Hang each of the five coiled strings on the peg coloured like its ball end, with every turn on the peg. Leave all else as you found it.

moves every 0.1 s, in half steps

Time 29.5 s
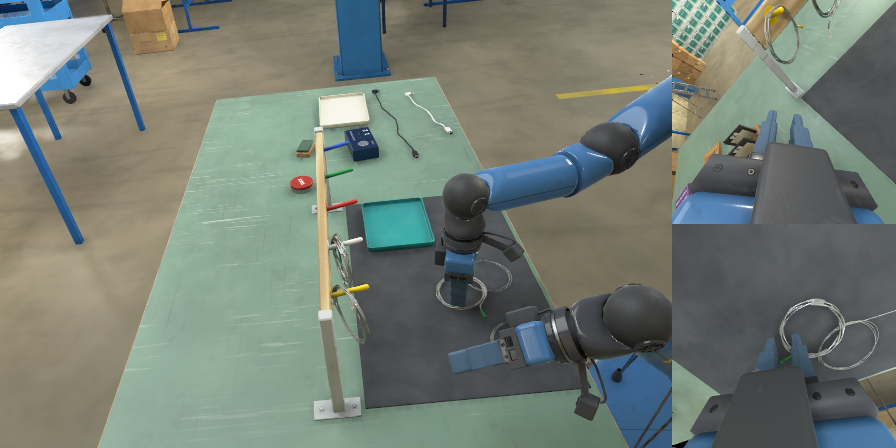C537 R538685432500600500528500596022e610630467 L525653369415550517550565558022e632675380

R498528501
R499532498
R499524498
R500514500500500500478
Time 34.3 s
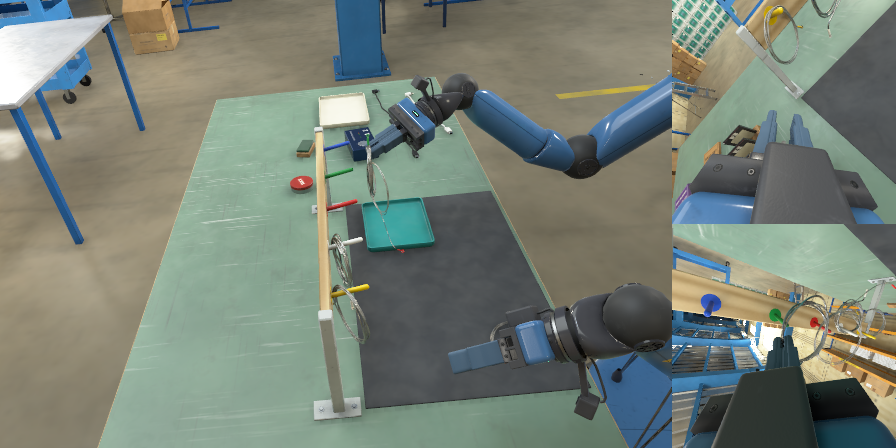C537 R500634487415529455553537423003e618659510 L525653369415550517550565558022e632675380

hold
hold
hold
R496500500500502500500
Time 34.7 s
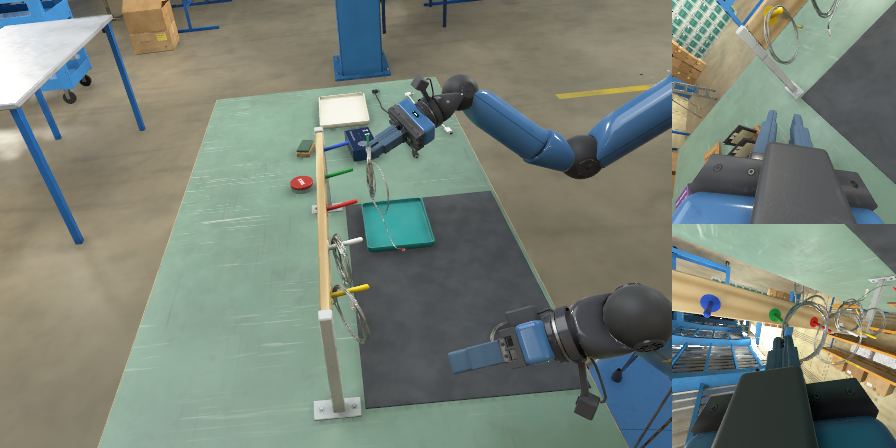C537 R500634487415529455553537423003e618659510 L525653369415550517550565558022e632675380

R489500498500504500500
R477502496500506500500
R466506495500510500500
R457506494500508500500
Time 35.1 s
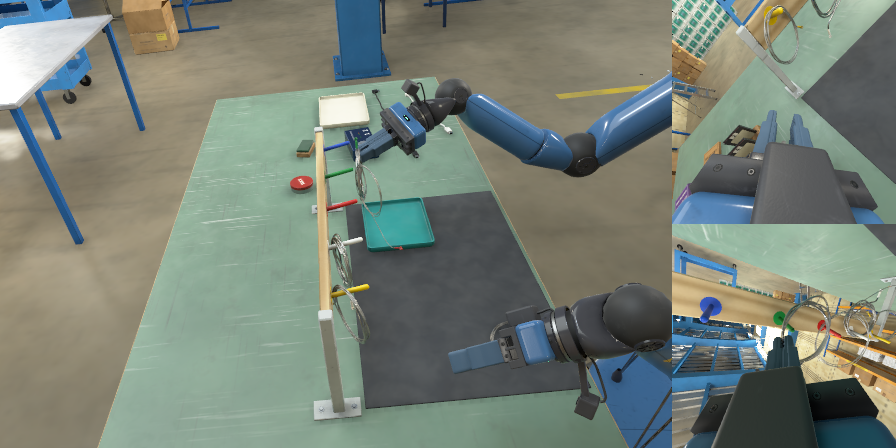C537 R494635486413529460549537421003e616657508 L525653369415550517550565558022e632675380

R449508495500506500500
R451510499
R458516503
R474524503
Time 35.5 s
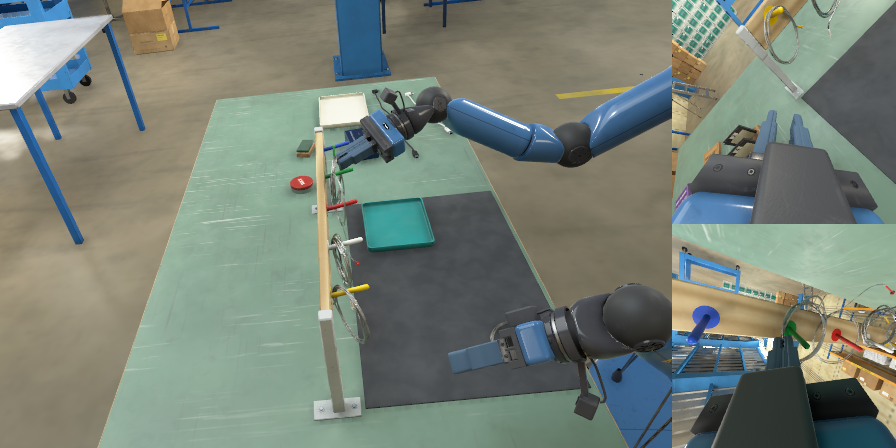C537 R484638486413529461548536420003e610649507 L525653369415550517550565558022e632675380

R489530506
R496528506
R498522505
R499514503
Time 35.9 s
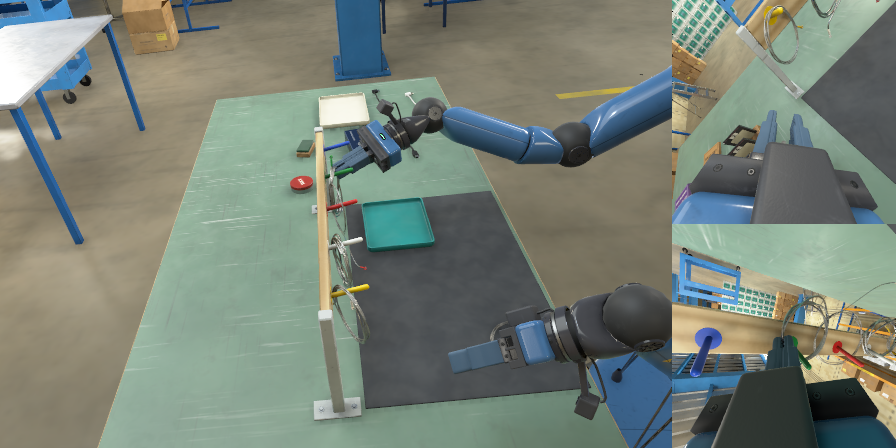C537 R482644487412529461547537420003e611650507 L525653369415550517550565558022e632675380

R501508502
hold
R500500500
R500500500
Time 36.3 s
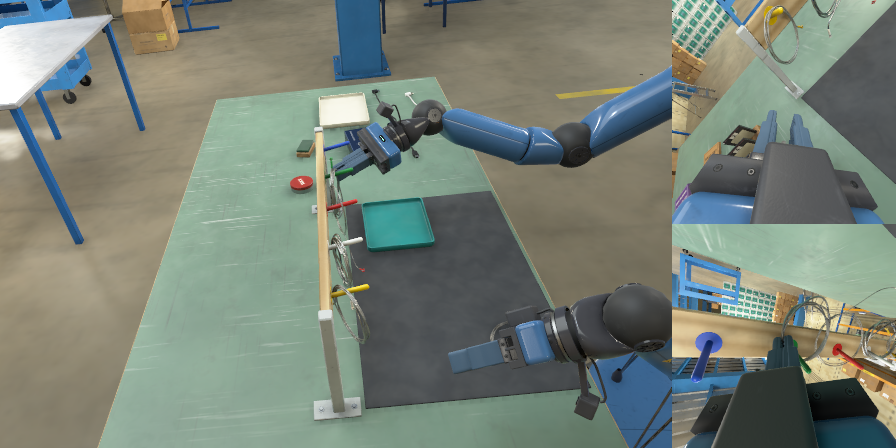C537 R482645487412529461547536420003e611650508 L525653369415550517550565558022e632675380

hold
hold
hold
R502498499500500500519
hold
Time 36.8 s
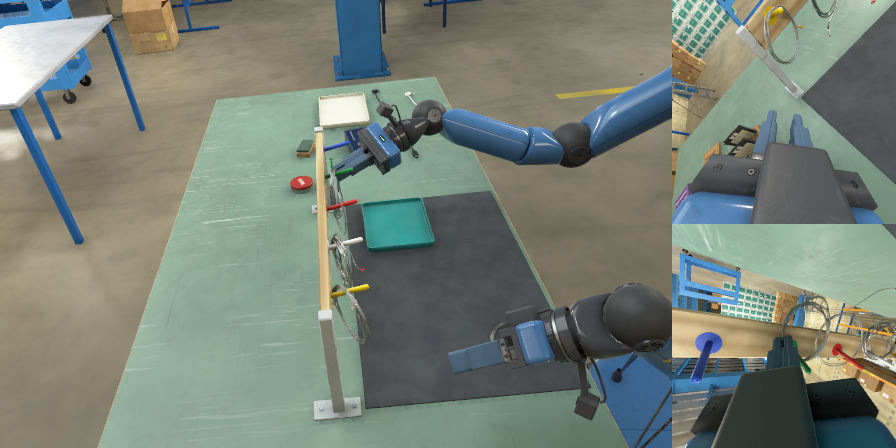C537 R482645487412529461547537420003e611650508 L525653369415550517550565558022e632675380

hold
hold
hold
hold
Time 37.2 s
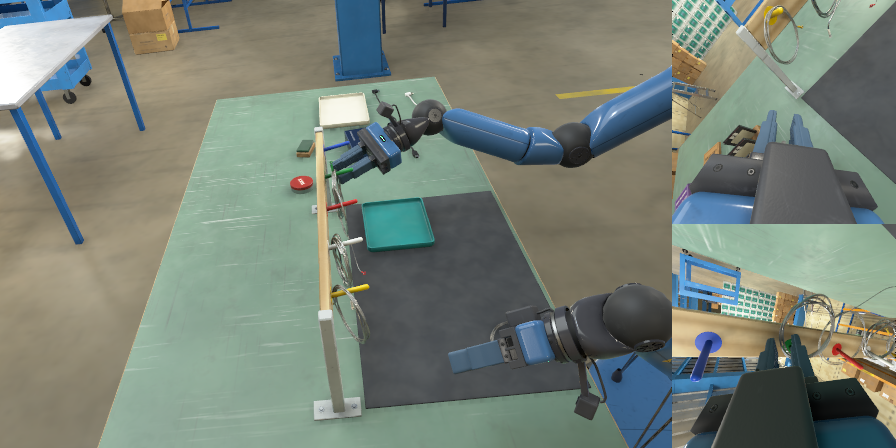C537 R482645487412529461547537420022e611650508 L525653369415550517550565558022e632675380

hold
hold
R510498505
R521494510
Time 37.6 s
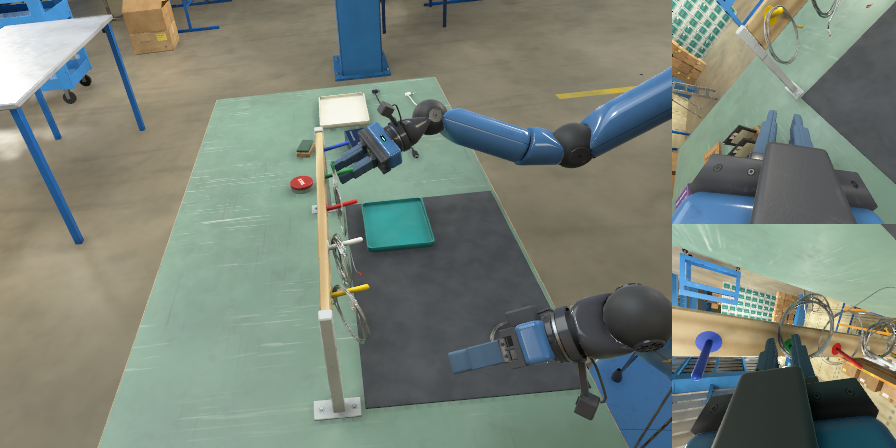C537 R483645487412529461547537420022e611651508 L525653369415550517550565558022e632675380

R538486518
R556482520
R574488511504498494500
R585494492508498486500
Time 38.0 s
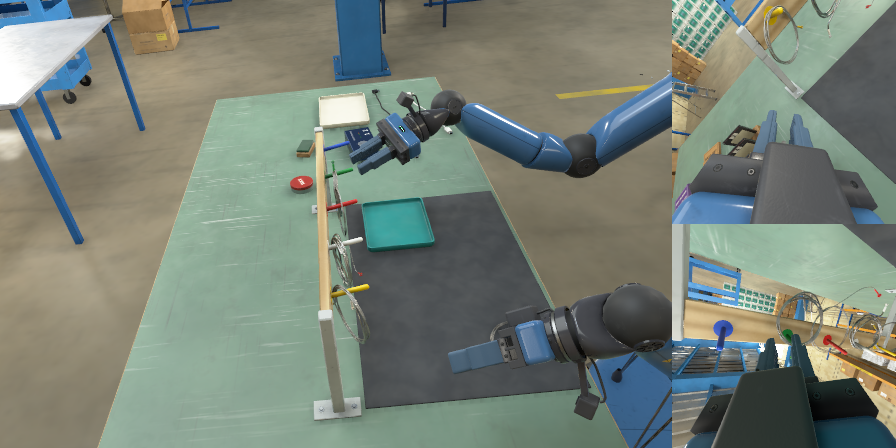C537 R495642491413531461548537420022e618659509 L525653369415550517550565558022e632675380

R578516452514498476500
R568538413521498465500
R564546396523496459500
R563548394523496459500
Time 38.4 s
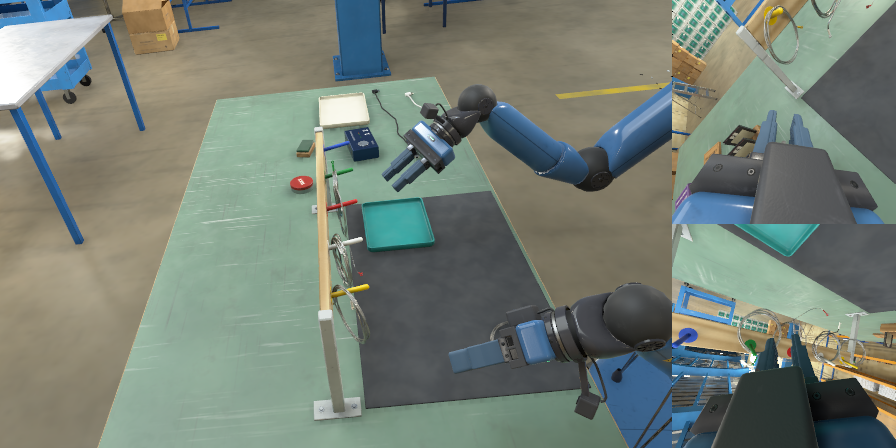C537 R512649475424555466558535426022e621663500 L525653369415550517550565558022e632675380

R565548397523496459500
R569546398523496458500
R569544398523494458500
R567542399523494458500
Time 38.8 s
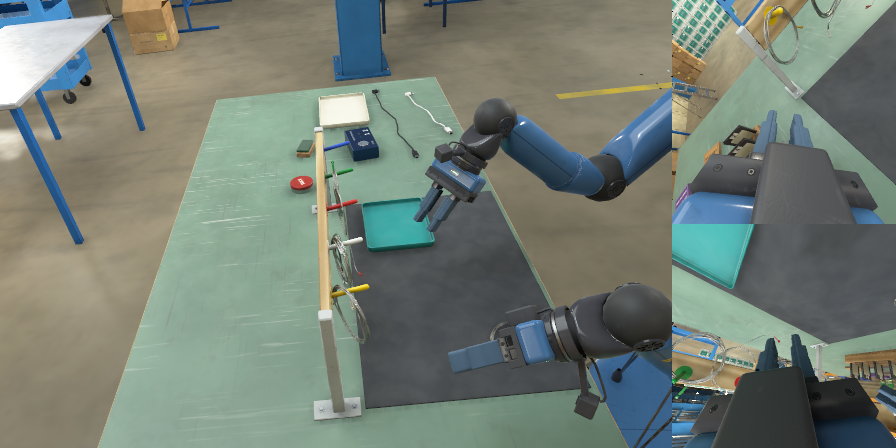C537 R526659452447581476570527434022e620658485 L525653369415550517550565558022e632675380

R568544401523494458500
R568544401521494458500
R567550403519494459500
R565556410519494459500
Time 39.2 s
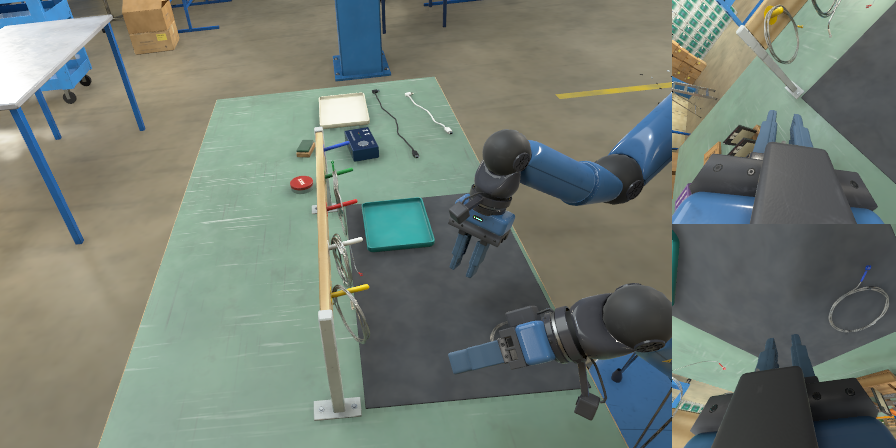C537 R541670430476597489580513441022e619649470 L525653369415550517550565558022e632675380

R553560425515496467500
R542558440511496472500
R529546462508498480500
R517528481503498490500
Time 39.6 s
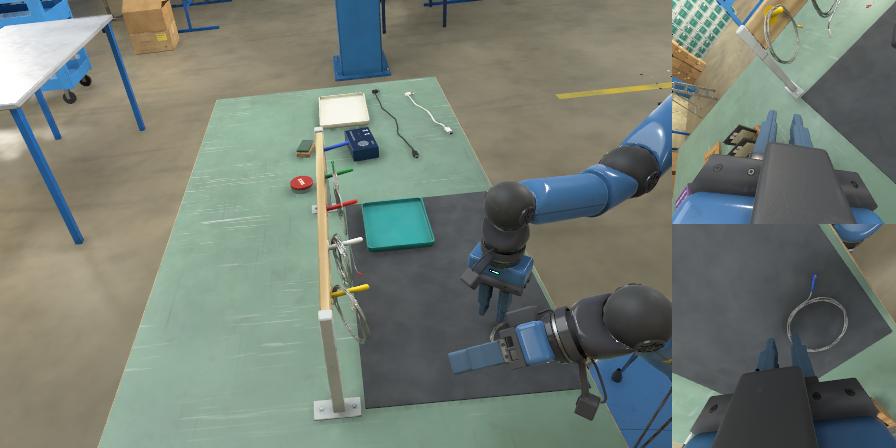C537 R551682417498600500583501444022e618638460 L525653369415550517550565558022e632675380

R507512491
R503502497500500500500
R500500500
hold
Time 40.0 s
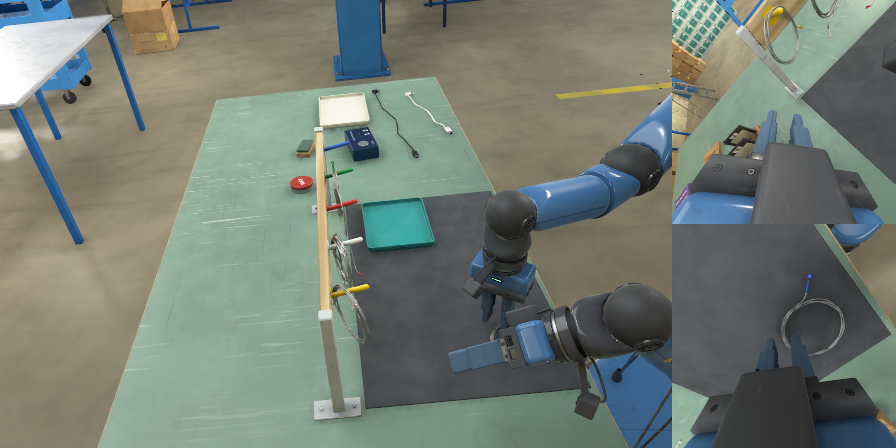C537 R552684416499600500583500444022e618638460 L525653369415550517550565558022e632675380

hold
R500508500499500498500
R500518500
R500526500
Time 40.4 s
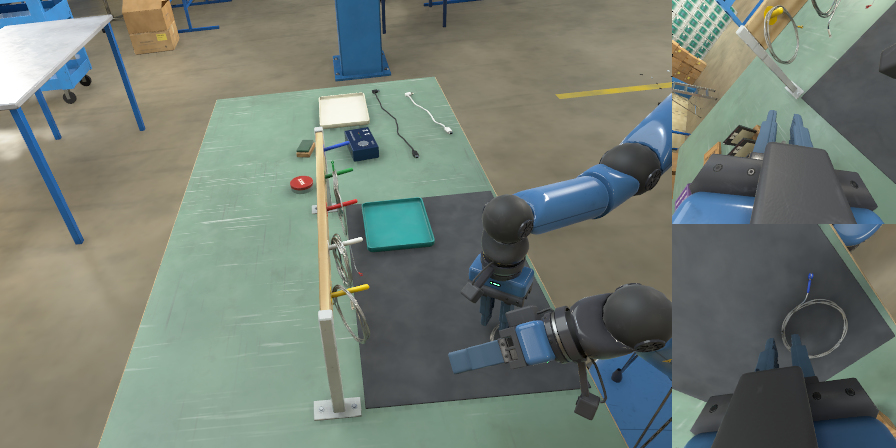C537 R552687416500600500583500444022e618637460 L525653369415550517550565558022e632675380

R500532500
R499526498
R502514499500500500478
R500504500
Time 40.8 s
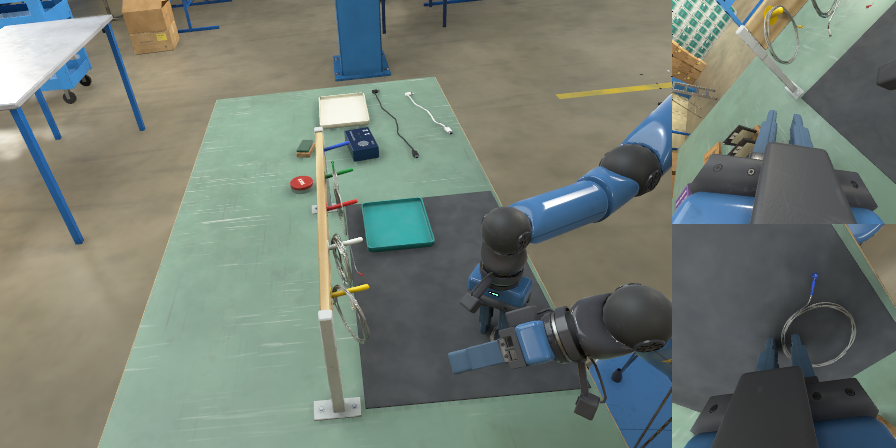C537 R552691415500600500583500444022e618638460 L525653369415550517550565558022e632675380

R500502500
hold
hold
hold
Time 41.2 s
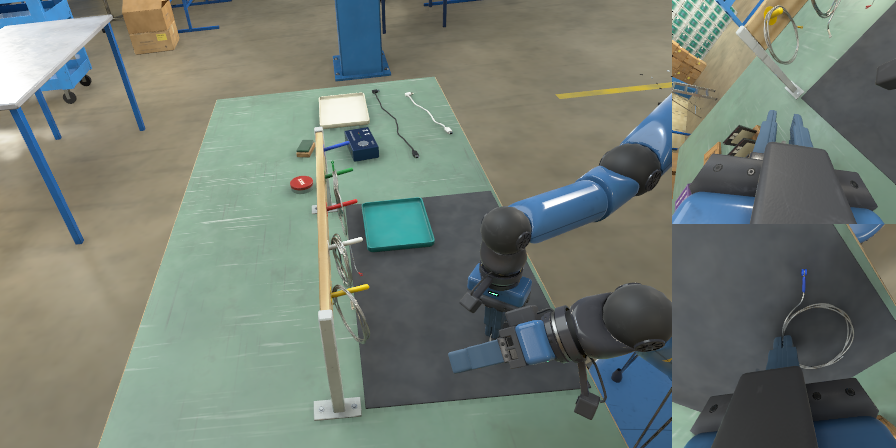C537 R551692415500600500583500444001e618638460 L525653369415550517550565558022e632675380

hold
hold
R502492499499500503500
R499478498498500505500
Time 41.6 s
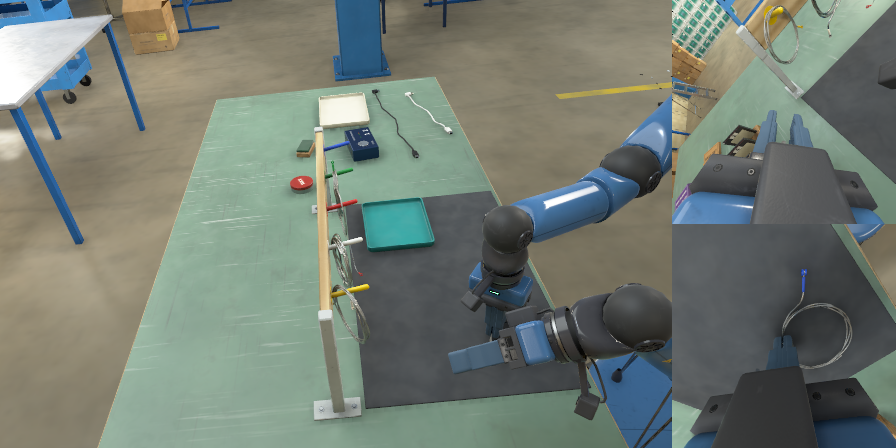C537 R552690415499600499583501444001e618639460 L525653369415550517550565558022e632675380

R497454499494498513500
R496432500492498520500
R495410498490498525500
R492390501488498530500
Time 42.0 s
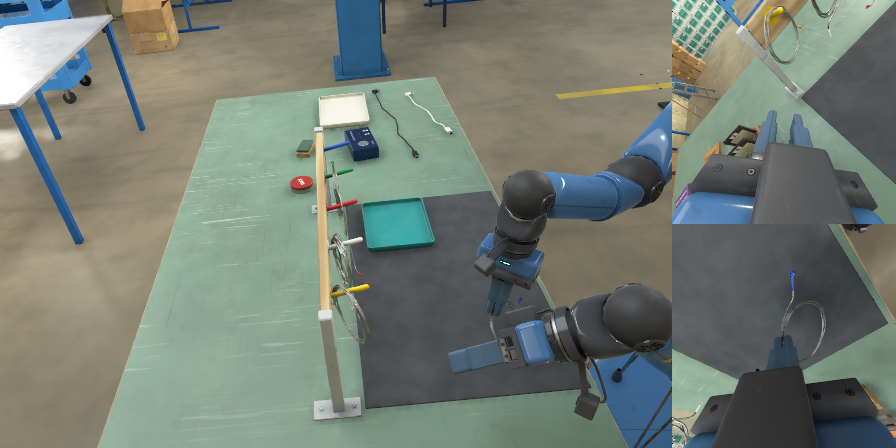C537 R550673415482598492583511445001e622645461 L525653369415550517550565558022e632675380

R482386520487496535500
R470392541489496534500
R459418573492496531500
R450446597493496528500
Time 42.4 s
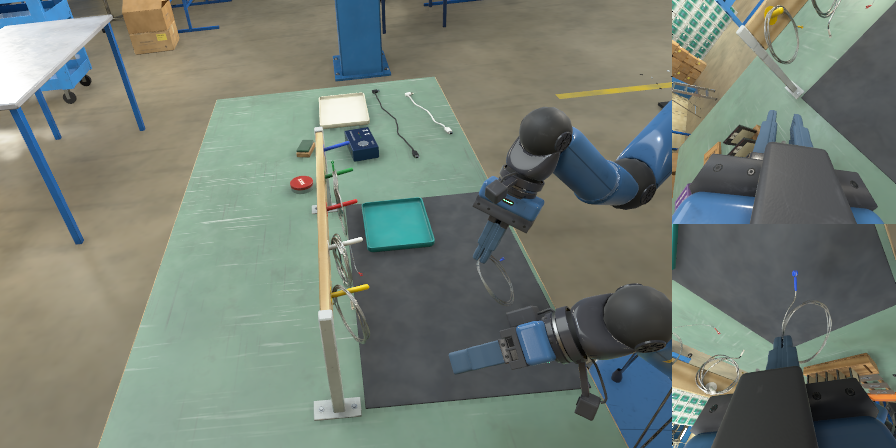C537 R543653427459590483580527446001e621649466 L525653369415550517550565558022e632675380

R446464609496498523500
R445472612497498520500
R445472612498496522500
R447472611498496522500
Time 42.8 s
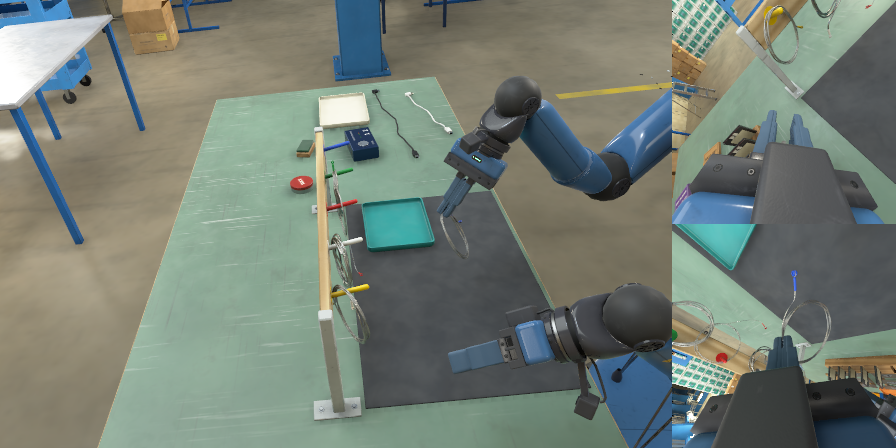C537 R531646451445581480576538447001e618654480 L525653369415550517550565558022e632675380

R447472611498498522500
R448472613499498522500
R447474611499498520500
R447472611497498520500
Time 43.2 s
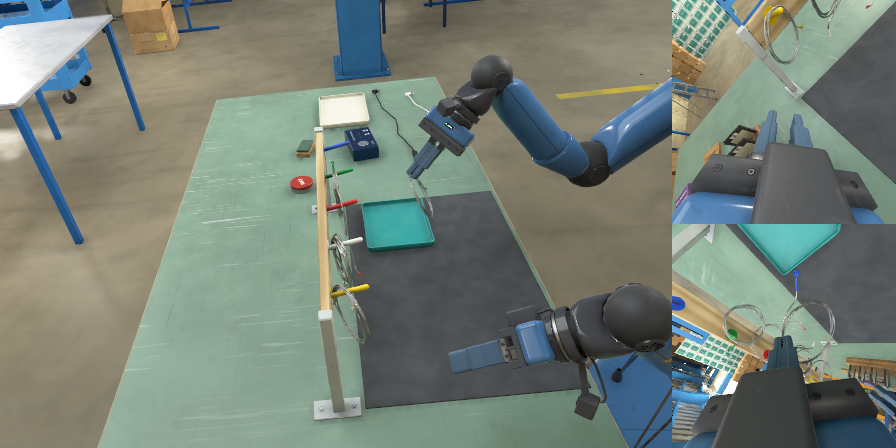C537 R519640476433571477570549448001e615655495 L525653369415550517550565558022e632675380

R447472611498498522500
R449470610498498522500
R450472608499498522500
R454474600499498520500
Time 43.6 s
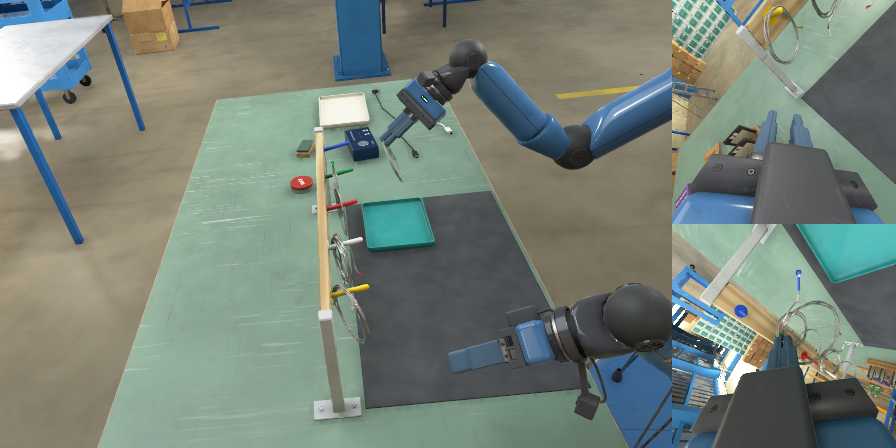C537 R507634501423559475562559448001e613652509 L525653369415550517550565558022e632675380

R463478584498500518500
R471480566499500513500
R480486544499500509500
R488492526500500506500
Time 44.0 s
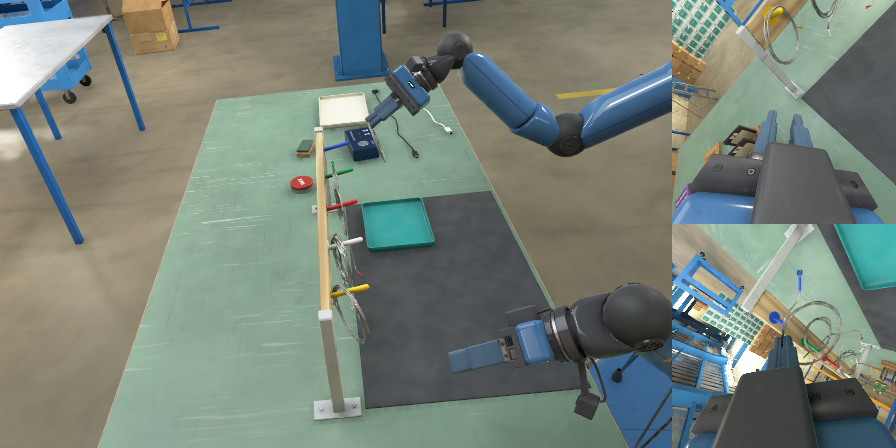C537 R501630514418552474557564448001e611649518 L525653369415550517550565558022e632675380

hold
hold
hold
hold
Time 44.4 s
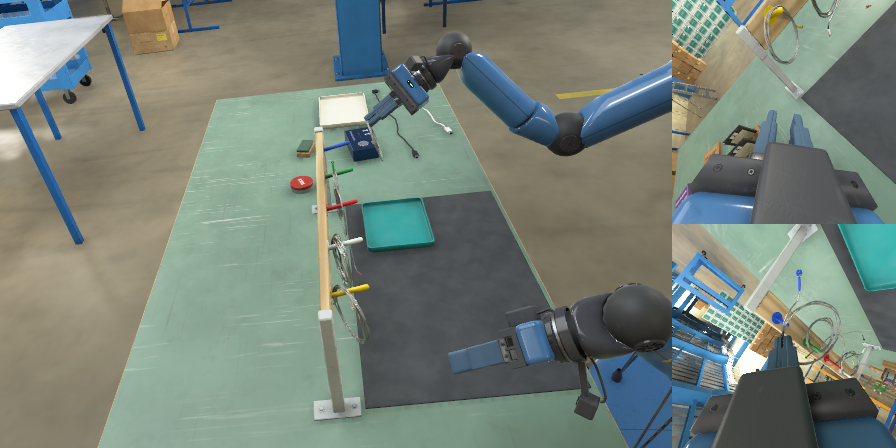C537 R501630514418551474556564448001e611649519 L525653369415550517550565558022e632675380

hold
hold
hold
hold
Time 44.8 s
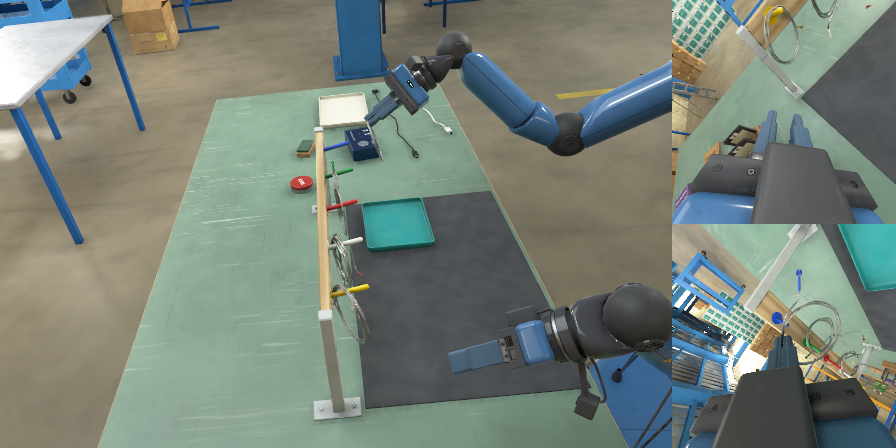C537 R501630514418551474556564448001e611649519 L525653369415550517550565558022e632675380

R492500501
R483502500
R468506499501500502500
R453508500
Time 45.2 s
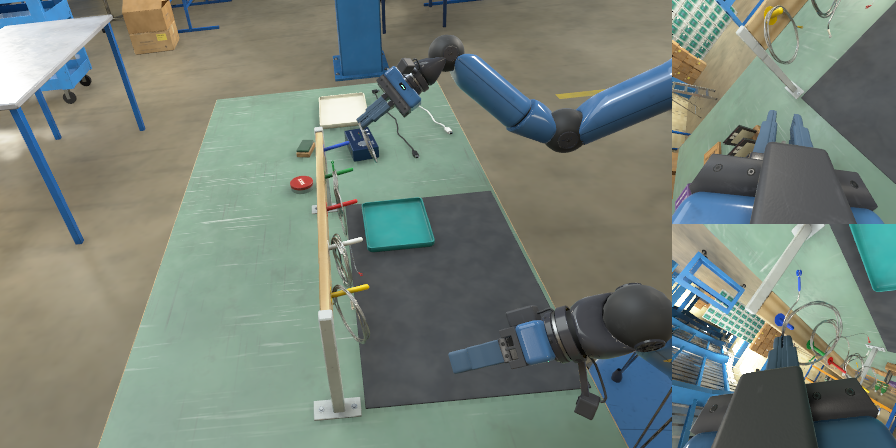C537 R495631514418550474556565448001e610647519 L525653369415550517550565558022e632675380

R442512500
R439516503
R453526506
R470534511
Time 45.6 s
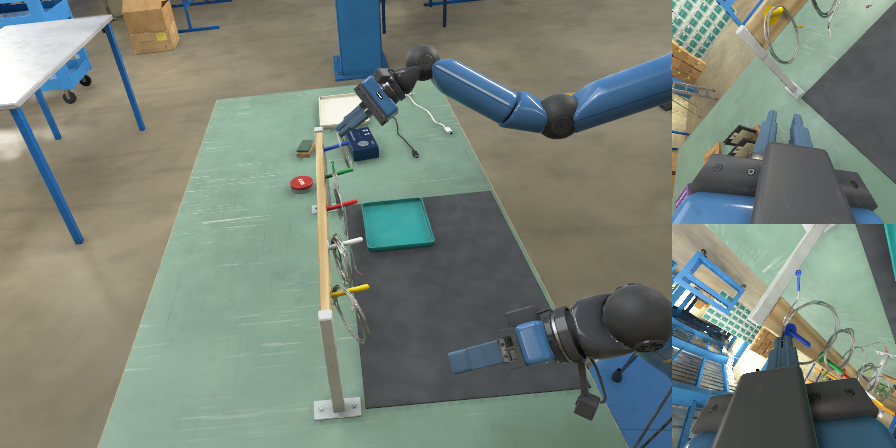C537 R484636515418551474556565448001e605638519 L525653369415550517550565558022e632675380

R485534512
R495526510
R498518507
R499512503500502500521
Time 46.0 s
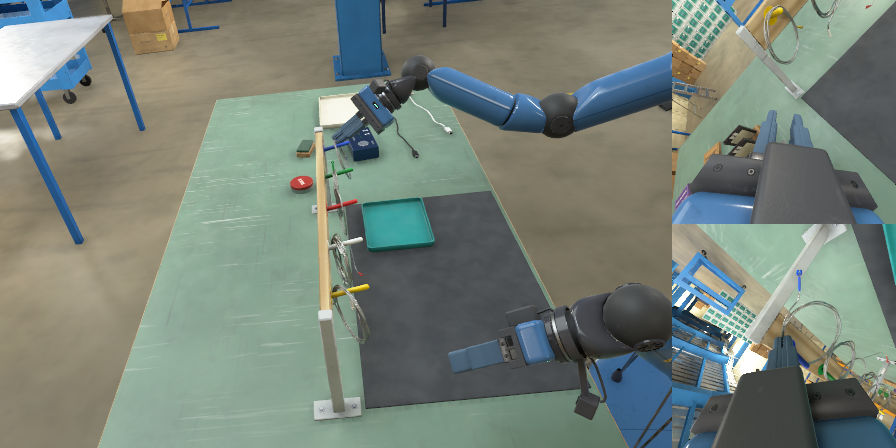C537 R482642517418550474556565448001e605638519 L525653369415550517550565558022e632675380

hold
R500502500500500500500
hold
hold
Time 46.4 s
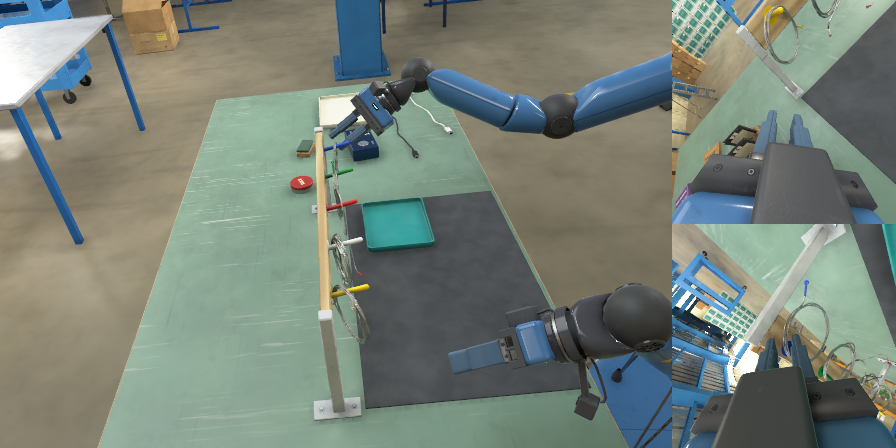C537 R482642517417550475556565448022e605638519 L525653369415550517550565558022e632675380

hold
hold
hold
R513494501
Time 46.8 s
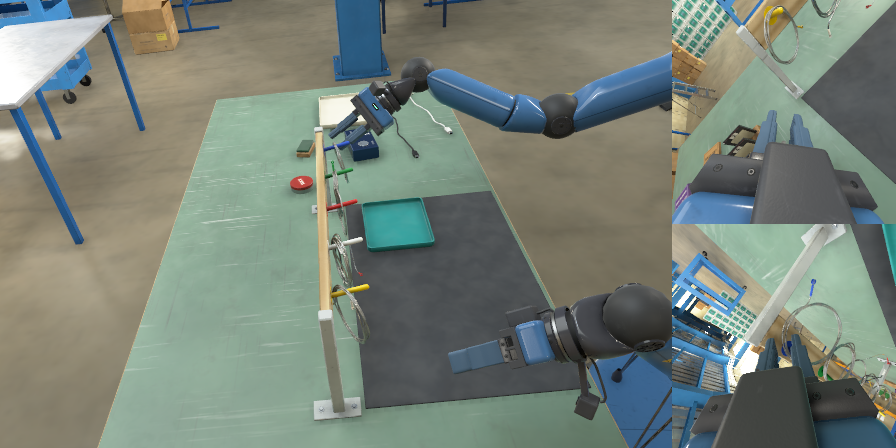C537 R482642517417550475556565448022e605638519 L525653369415550517550565558022e632675380

R530490502
R555484505
R577478508500500500525
R593474510
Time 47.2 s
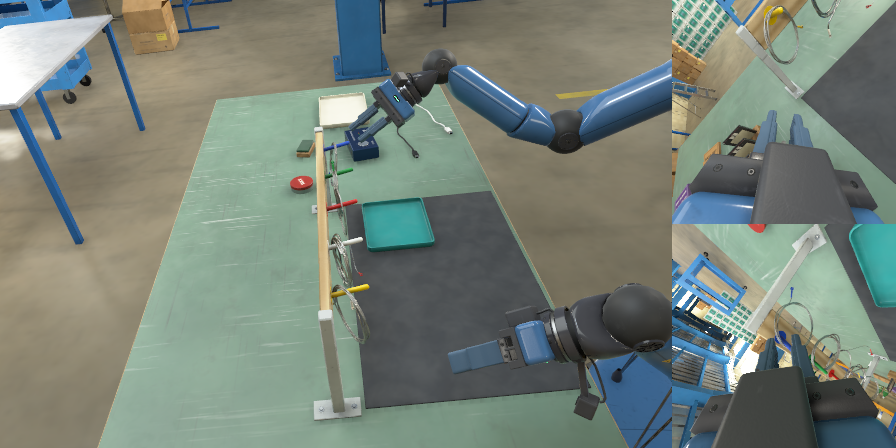C537 R496638518417550475555565448022e611648520 L525653369415550517550565558022e632675380

R599472508500500500540
R596474505500498500540
R585478505500498500540
R562484505499500498540
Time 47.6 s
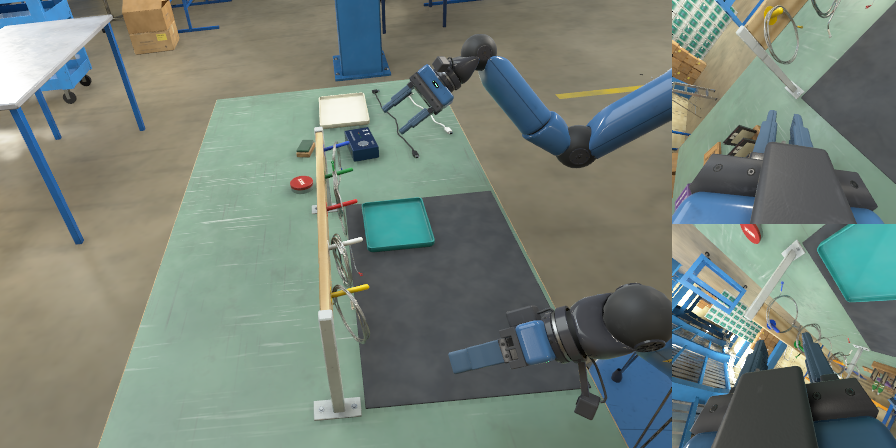C537 R516633520417550475555565448058e620659521 L525653369415550517550565558022e632675380

R537490501499500498540
R517496500500498500532
hold
hold
